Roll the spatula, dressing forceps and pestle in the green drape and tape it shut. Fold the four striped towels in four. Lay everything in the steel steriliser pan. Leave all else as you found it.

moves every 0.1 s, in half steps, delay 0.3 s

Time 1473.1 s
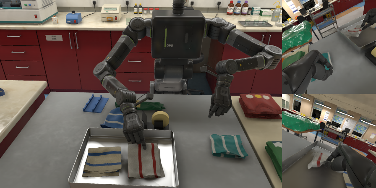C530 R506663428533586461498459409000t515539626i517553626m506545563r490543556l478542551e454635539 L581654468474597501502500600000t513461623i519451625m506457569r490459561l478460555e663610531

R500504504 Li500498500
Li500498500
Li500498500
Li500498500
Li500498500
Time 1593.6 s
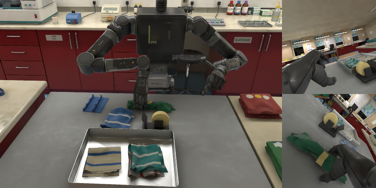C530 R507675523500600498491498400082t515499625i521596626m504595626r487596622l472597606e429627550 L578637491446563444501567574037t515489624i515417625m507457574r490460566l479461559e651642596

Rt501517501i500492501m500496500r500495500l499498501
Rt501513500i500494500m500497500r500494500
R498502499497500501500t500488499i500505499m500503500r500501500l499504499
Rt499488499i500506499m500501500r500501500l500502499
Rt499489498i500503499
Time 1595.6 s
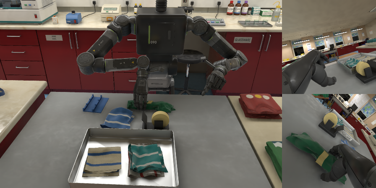C530 R507675523500600497491497400071t515502624i521588626m504588625r487588622l473588609e429627550 L578637491446563444501567574037t515489624i515417625m507457574r490460566l479461559e651642596

Rt501518500i500494500m500497500r500496500l499500499
Rt501519499i500492500m500495500
Rt501516498i500491499m500493499r500495500l499497499
Rt499490500i500504500m500501500r500503500l500503500
Rt499484500
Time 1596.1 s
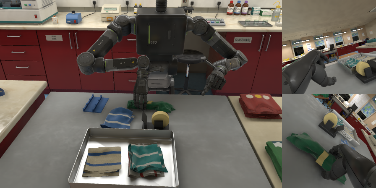C530 R507675523500600497492497400055t515514625i521583626m504585625r488583622l473584610e429627550 L578637491446563444501567574037t515489624i515417625m507457574r490460566l479461559e651642596

Rt499484500
Rt500490500
Rt500502501i500498500m500497500r500497500l500498500
Rt500507501i500499500m500499500r500494500l500495500
Rt501514500i500496500m500498500
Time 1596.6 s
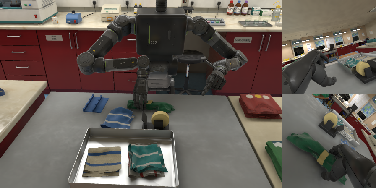C530 R507675523500600497491497400063t515507624i521585626m504585625r487586622l473587610e429627550 L578637491446563444501567574037t515489624i515417625m507457574r490460566l479461559e651642596

Rt501518498i500494499m500497499
Rt501519497i500492499m500496499r500498500l500498500
Rt499494500i500501500m500500501r500502500l500502500
Rm500502501
hold
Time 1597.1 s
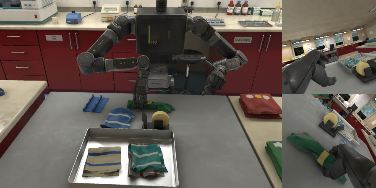C530 R507675523500600497491497400041t516523623i521578625m504580625r488580622l473582610e429627550 L578637491446563444501567574037t515489624i515417625m507457574r490460566l479461559e651642596

Rt500493501
Rt500495500
Rt501501500i500497500m500497500r500498500l500499500
Rt501506500i500498500m500498500r500494500l500494500
Rt501513499i500495500m500497499
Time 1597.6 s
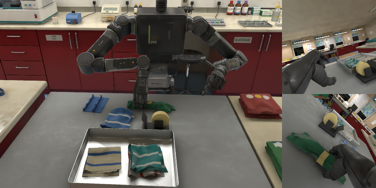C530 R507675523500600497491497400055t515512624i521581625m504582626r487582622l473584610e429627550 L578637491446563444501567574037t515489624i515417625m507457574r490460566l479461559e651642596

Rt501519498i500493499m500496499l500496500
Rt501513498i500493499m500496499r500497500l500497500
Rt501512498i500492499m500494500r500495500l500495500
Rt500510498i500492499m500494500r500495500l500495500
Rt501511498i500491499r500496500l500496500
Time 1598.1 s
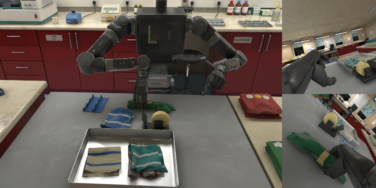C530 R507675523500600497491497400035t516526623i521575625m504577625r488576622l473578610e429627550 L578637491446563444501567574037t515489624i515417625m507457574r490460566l479461559e651642596

Rt501512497i500490499m500495499r500496500l500496500
Rt500511497i500491498m500496499r500495499l500496500
Rt500511497m500496499
Ri499491498l500497500
Rt500508498i500494500m500497500r500497500l500497500
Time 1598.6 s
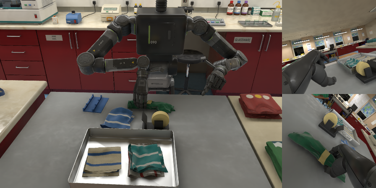C530 R507675523500600497491497400027t516530623i521572625m504571624r487571622l472571610e429627550 L578637491446563444501567574037t515489624i515417625m507457574r490460566l479461559e651642596

Ri500495500m500497500r500497500l500497500
Rt500506499i500494499
Ri500494499m500497500r500497500l500497500
Rt501507498i500493499
Rt501508498m500497500r500497500l500497500
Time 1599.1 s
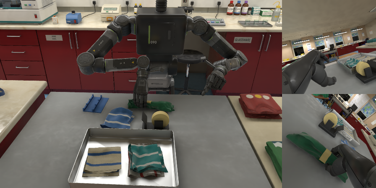C530 R507675523500600497491497400013t516537621i521565624m504566624r487565621l472567610e429627550 L578637491446563444501567574037t515489624i515417625m507457574r490460566l479461559e651642596

Rt501509497i499492498m500497499r500497500
Rm500496499r500497500l500498500
Rt500510497
Ri500492498
Rt499493502i500501500m500497501r500495500l500494500
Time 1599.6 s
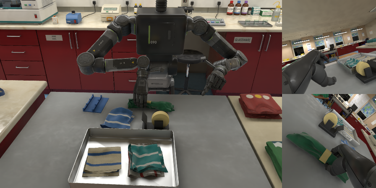C530 R507675523500600497491497400012t516537622i521564625m504564624r487562622l472563610e429627550 L578637491446563444501567574037t515489624i515417625m507457574r490460566l479461559e651642596

Rr500494500
Rm500496500r500494500l501493499
Rm500495500r500494499l501493499
Ri500501500m500495500r500494499
Rm500495500r500494500l500495500
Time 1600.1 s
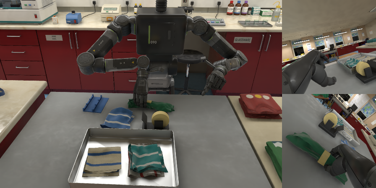C530 R507675523500600497491497400016t515532624i521565625m504561625r487557622l472557610e429627550 L578637491446563444501567574037t515489624i515417625m507457574r490460566l479461559e651642596

Rm500495500r500495500
Rm500494500r501496500
Ri500501500m501494499
Rm501493499
Rt499505499m500498499r500505499l500503500
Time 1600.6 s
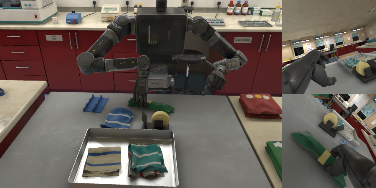C530 R507675523500600497492497400016t516529625i521566625m503555626r487549622l472549609e429627550 L578637491446563444501567574037t515489624i515417625m507457574r490460566l479461559e651642596

Rt500512497i500496499m500496498l500507500
Rt500519495i500492499m500495497
Rt500521494i500492498m501493497
Rl500501500
Rt499519494i500494498m501491496l500499500
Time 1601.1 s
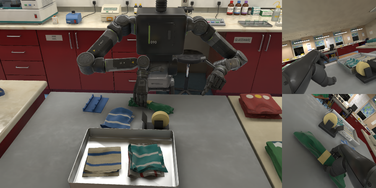C530 R507675523500600497492497400015t517529625i521565625m503554626r488552621l473554609e429627550 L578637491446563444501567574037t515489624i515417625m507457574r490460566l479461559e651642596

hold
R500498500
R499494497
R499488497
R499484497t498513496i500497499m501492496r500499500
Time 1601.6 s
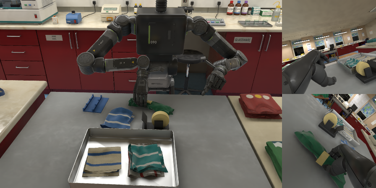C530 R507674523500600497491497400012t518532624i521563624m503554627r488553621l473555609e429627550 L578637491446563444501567574037t515489624i515417625m507457574r490460566l479461559e651642596

R498484499t497507498i500499500m501493497e502488492
R499484497t498503499
R499484497t498504499i500499500
R499484497m501494498l500499500
R498482499t498506498i500497499m501494497
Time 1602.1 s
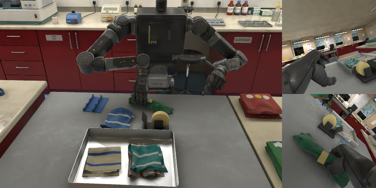C530 R507671522500600497491497400005t518538623i521562625m503553627r488552621l473555609e429625548 L578637491446563444501567574037t515489624i515417625m507457574r490460566l479461559e651642596

R498482499t499508498i500496499m501493497
R499482497t499509497i500495499r500499500
R499484497t499510497i500495499m500492496
R499484497t499512496i500494498m500491495l500499500
R498484499i500494498m501490495
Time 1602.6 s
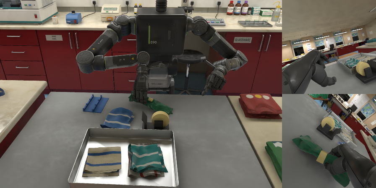C530 R507668522500600497492497400003t518539623i521562624m504553627r488552621l473554609e429624547 L578637491446563444501567574037t515489624i515417625m507457574r490460566l479461559e651642596

R500486500t499511496i500493498r500499500l500499500
hold
hold
hold
hold
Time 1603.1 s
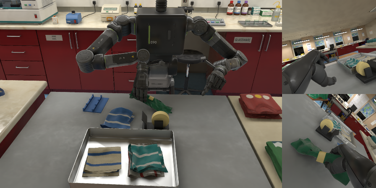C530 R507665521500600497491497400000t518542622i521561624m504553628r488551621l472553609e430622547 L578637491446563444501567574037t515489624i515417625m507457574r490460566l479461559e651642596

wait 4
R498498499
R498498496499498497500
R496496495501496494500
R496496495501496491500
R497494494499494490500
R497494489500494488500
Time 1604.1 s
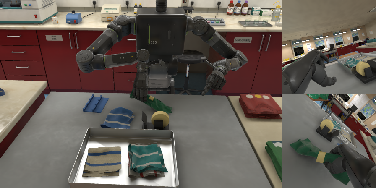C530 R507665521501600497492497400000t519542622i521561625m504553628r488550621l472553609e429622547 L578637491446563444501567574037t515489624i515417625m507457574r490460566l479461559e651642596

R496492486500492488500l500499500
R496492486500492488500
R495492488500492488500
R495492488501494487500
R496490486501492487500
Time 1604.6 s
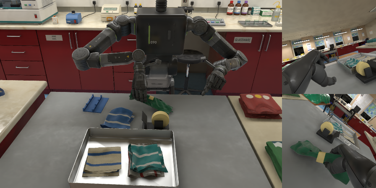C530 R507664518509600498498498400000t519542622i521560625m504553628r488550621l472552609e424621550 L578637491446563444501567574037t515489624i515417625m507457574r490460566l479461559e651642596

R496490486501492487500
R496488486500492488500
R496488486500492488500e480482514
R495488485502492489500
R496488484502492489500
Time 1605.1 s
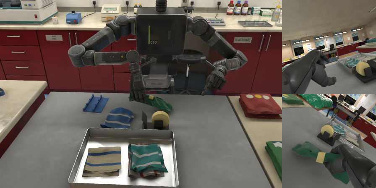C530 R506662515520598499504499400000t519542622i521560625m504553628r488550621l472552609e418618555 L578637491446563444501567574037t515489624i515417625m507457574r490460566l479461559e651642596

R494486483502492489500
R496484484503490488500
R494484483503490488500
R494482483502490489500
R494484483501492491500
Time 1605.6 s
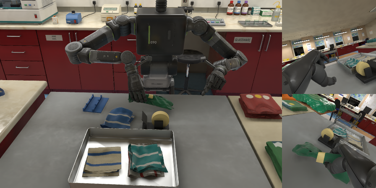C530 R506660511528596502511499401000t519542622i521560624m504553628r488550621l472552609e414615558 L578637491446563444501567574037t515489624i515417625m507457574r490460566l479461559e651642596

R495486485502494492500
R497490489501496494500
R497490494500496496500
R498494496
hold
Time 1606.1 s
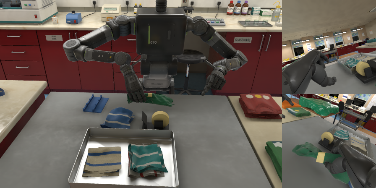C530 R505656507536593507518500402000t519542622i521560624m504553628r488550621l472552609e411612561 L578637491446563444501567574037t515489624i515417625m507457574r490460566l479461559e651642596

hold
hold
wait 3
R501498503
hold
hold
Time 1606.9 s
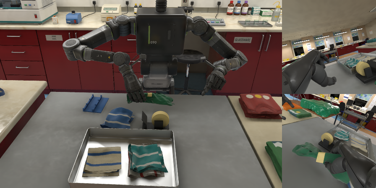C530 R505656507537593507519500402000t519542622i521560624m504553628r488550621l472552609e410611561 L578637491446563444501567574037t515489624i515417625m507457574r490460566l479461559e651642596

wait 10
R496492500
R489488498
R484482495
R482478494
R477472491
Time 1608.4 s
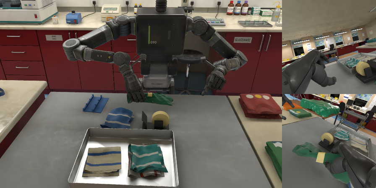C530 R505655507536593507519500402000t519542622i521560624m504553628r488550621l472552609e410611562 L578637491446563444501567574037t515489624i515417625m507457574r490460566l479461559e651642596

R472470489500502500500
R471468486
R471470486
R472472484
R473476482501500498500
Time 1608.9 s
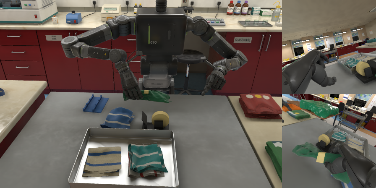C530 R500650505536593507519500402000t519542622i521560624m504553628r488550621l472552609e408608564 L578637491446563444501567574037t515489624i515417625m507457574r490460566l479461559e651642596

R474478481
R474480481500502500500
R477484480500502500500
R480486479
R479488476
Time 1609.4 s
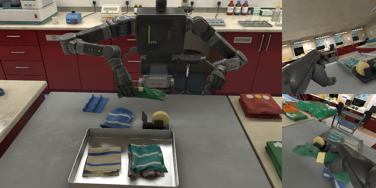C530 R493644501537593507518500402000t519542622i521560624m504553627r488550621l472552609e405604566 L578637491446563444501567574037t515489624i515417625m507457574r490460566l479461559e651642596

R478490474
R478492471e499488497
R479492469
R480492467500502500500
R481492466
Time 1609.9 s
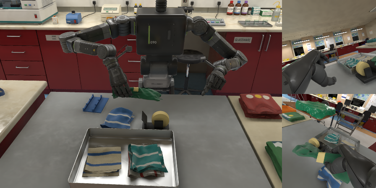C530 R487641494537593507517500402000t519542622i521560624m504553627r488550621l472552609e405602566 L578637491446563444501567574037t515489624i515417625m507457574r490460566l479461559e651642596

R480492463
R480492463502500501500
R481492461
R483494462
R484494461500502500500
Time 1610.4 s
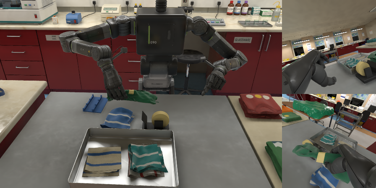C530 R483640487537593507517501401000t519542622i521560624m504553627r488550621l472552609e406601564 L578637491446563444501567574037t515489624i515417625m507457574r490460566l479461559e651642596

R485494462
R487494463
R489496463
R491496463
R494498462500502500500
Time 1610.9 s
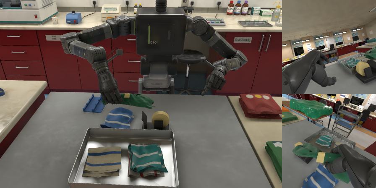C530 R479639477537593508516502401000t519542622i521560624m504553627r488550621l472552609e409601560 L578637491446563444501567574037t515489624i515417625m507457574r490460566l479461559e651642596

R494500462
R494502462
R493504459
R494506458500502500500
R494510458
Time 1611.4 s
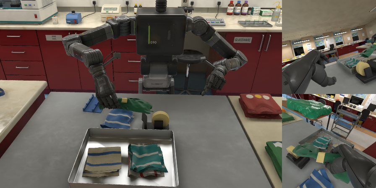C530 R477639467537593508516502401000t519542622i521560624m504553627r488550621l472552609e414602554 L578637491446563444501567574037t515489624i515417625m507457574r490460566l479461559e651642596

R496512459e529496470
R497514461500500500500e529498473
R497514466
R496516470500502500500
R497516473
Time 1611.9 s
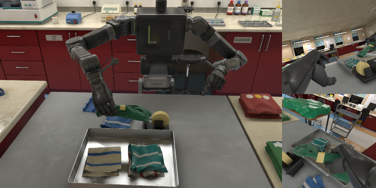C530 R475642456537593508515503401000t519542622i521560624m504553627r488550621l472552609e420603547 L578637491446563444501567574037t515489624i515417625m507457574r490460566l479461559e651642596

R499518478500502500500
R499520486
R499526490
R499532490
R500532493
